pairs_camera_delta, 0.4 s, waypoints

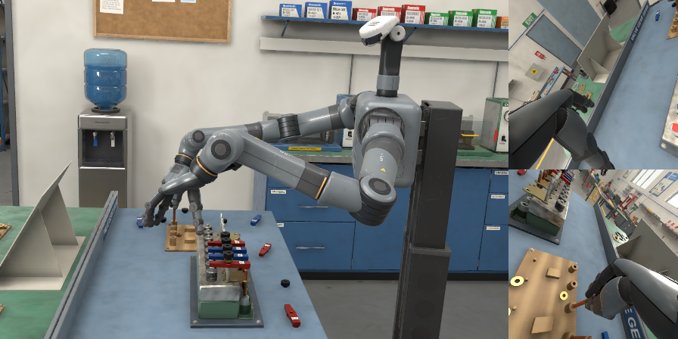R -271 118 2069, -13 96 27, -40 20 -89, 0, tips 17 38 123, 24 53 125, 6 51 124, -13 40 64. L -178 127 1383, -12 99 8, 92 14 -36, 96, tips 17 13 122, 29 -106 123, 6 -107 125, -18 -107 121. Base. Camera 719, 5 -97 -23

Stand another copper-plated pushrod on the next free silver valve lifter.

R: position x=+22 y=-45 z=-34 rotation rx=-0.2 ry=-3.9 rz=-1.1 grip=+1 thumb thumb_x=+1 thumb_y=+10 thumb_z=-3 index index_x=-1 index_y=-7 index_z=-3 middle middle_x=+0 middle_y=-3 middle_z=-1 ring ring_x=+0 ring_y=+0 ring_z=-5 | L: position x=+0 y=+0 z=+0 | base forward=+0 left=+0 turn_left=+0.0
